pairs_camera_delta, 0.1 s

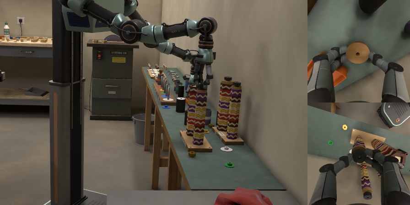R 199 -74 1660, -5 97 24, -39 -24 89, 25, tips 0 -21 145, 12 21 146, -12 21 146. L 248 -31 2564, -5 97 24, 60 -16 78, 47, tips 0 31 145, 12 -33 146, -12 -33 146. Base. Camera 594, 5 -97 -24

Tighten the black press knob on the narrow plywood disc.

R: position x=+0 y=+0 z=+1 rotation rx=-1.4 ry=+28.1 rz=+7.1 grip=-15 thumb thumb_x=+0 thumb_y=+7 thumb_z=-2 index index_x=+0 index_y=-5 index_z=-1 middle middle_x=+0 middle_y=-5 middle_z=-1 | L: position x=+0 y=+2 z=+2 rotation rx=+0.4 ry=-0.1 rz=-0.2 grip=-15 thumb thumb_x=+0 thumb_y=-13 thumb_z=-4 index index_x=+0 index_y=+11 index_z=-2 middle middle_x=+0 middle_y=+12 middle_z=-2 | base forward=+0 left=+0 turn_left=+0.0
